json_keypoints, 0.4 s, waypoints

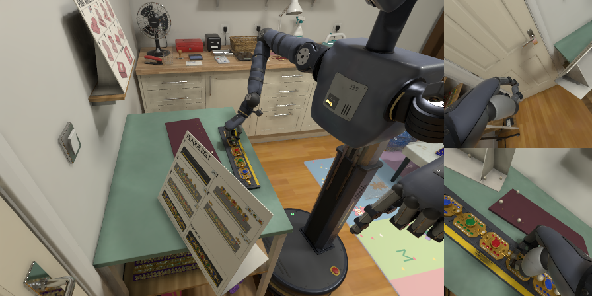R 319 -347 36, 0 15 -99, 100 0 0, 1, tips 15 34 125, 16 58 126, 6 44 66, -10 42 59, -21 41 53. L 397 384 414, 0 0 -100, -100 0 0, 0, tips 33 -78 94, 28 -110 121, 5 -40 64, -10 -38 59, -22 -37 55. Base. Camera 729 474 718, -31 -72 -62, -93 37 3
{"right": {"points": [318.9, -364.7, 154.2, 308.4, -347.0, 35.5, 329.6, -347.0, 35.5], "thumb": [15.3, 34.5, 124.5], "index": [15.9, 57.7, 125.6], "middle": [6.5, 43.7, 66.1], "ring": [-10.0, 41.6, 58.6], "little": [-21.2, 40.7, 53.3]}, "left": {"points": [396.9, 384.0, 533.7, 387.3, 384.4, 413.6, 407.3, 384.3, 413.7], "thumb": [32.7, -78.3, 94.5], "index": [28.4, -109.7, 121.5], "middle": [5.4, -40.0, 64.3], "ring": [-9.8, -37.9, 58.5], "little": [-22.2, -37.2, 54.6]}, "base": [0.0, 0.0, 0.000]}

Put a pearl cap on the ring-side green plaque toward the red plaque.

{"right": {"points": [319.0, -364.7, 154.7, 306.1, -347.0, 36.0, 332.0, -347.0, 36.0], "thumb": [15.1, 30.8, 124.7], "index": [15.3, 61.8, 125.8], "middle": [6.4, 44.2, 65.7], "ring": [-10.1, 41.8, 58.0], "little": [-20.7, 40.7, 53.5]}, "left": {"points": [397.4, 384.1, 533.4, 387.8, 384.5, 413.4, 407.8, 384.5, 413.5], "thumb": [33.1, -77.8, 94.5], "index": [28.3, -108.9, 121.6], "middle": [5.5, -40.1, 65.5], "ring": [-9.9, -38.0, 58.5], "little": [-21.7, -37.3, 55.4]}, "base": [0.6, -0.1, 0.000]}
